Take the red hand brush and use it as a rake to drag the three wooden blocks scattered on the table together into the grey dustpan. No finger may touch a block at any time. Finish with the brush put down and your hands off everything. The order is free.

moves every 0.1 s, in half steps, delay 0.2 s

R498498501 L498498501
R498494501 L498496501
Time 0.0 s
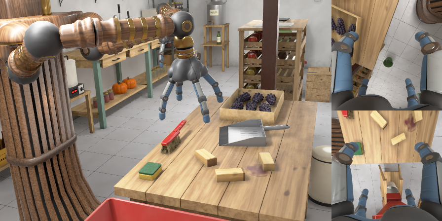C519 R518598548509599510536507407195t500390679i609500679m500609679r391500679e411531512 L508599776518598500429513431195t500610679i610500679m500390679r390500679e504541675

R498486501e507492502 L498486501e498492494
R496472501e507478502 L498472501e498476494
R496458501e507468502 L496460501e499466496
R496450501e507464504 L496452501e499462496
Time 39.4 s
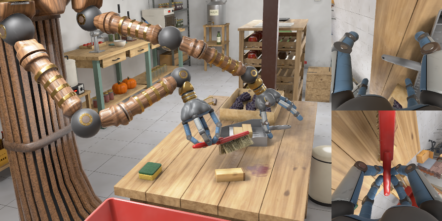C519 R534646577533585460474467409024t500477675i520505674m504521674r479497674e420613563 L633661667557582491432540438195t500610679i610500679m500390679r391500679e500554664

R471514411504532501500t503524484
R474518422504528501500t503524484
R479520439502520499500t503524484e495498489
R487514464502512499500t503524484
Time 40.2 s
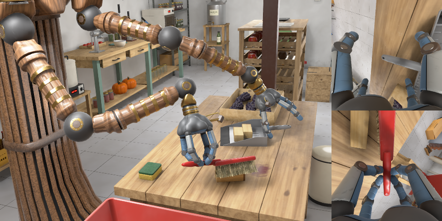C519 R526653550517588455447470421024t500477675i520505674m504521674r479497674e414615558 L633661667557582491432540438195t500610679i610500679m500390679r391500679e500554664

Rt503524484
R498500501t503524484
R498522501499500498500t503524484
R497542503t503524484
R493546512502500499500t503524484
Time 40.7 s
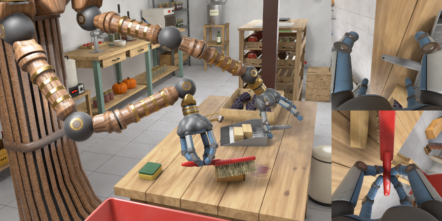C519 R526653550517588455447470421024t500477675i520505674m504521674r479497674e414615558 L633661667557582491432540438195t500610679i610500679m500390679r391500679e500554664

R491534524506500498500t503524484
R487516540510500499500t503524484
R485502555513498502500t503524484e507502510
R483494562513498502500t503524484e509500510
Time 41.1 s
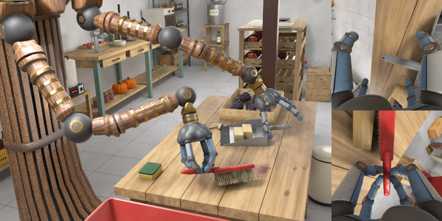C519 R525663554516589457447471420024t500477675i520505674m504521674r479497674e412618562 L633661667557582491432540438195t500610679i610500679m500390679r391500679e500554664

R483492562511496501500t503524484
R481494567515496502500t503524484
R479492569522498504500t503524484
R479492569525500505500t503524484
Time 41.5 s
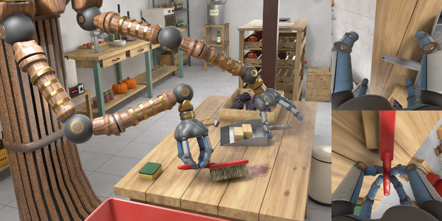C519 R522663567515593466449477417024t500477675i520505674m504521674r479497674e412620565 L633661667557582491432540438195t500610679i610500679m500390679r391500679e500554664

R479494569525500507500t503524484
R479496569527500506500t503524484e510498512
R481496567529500506500t503524484
R480496565531500505500t503524484
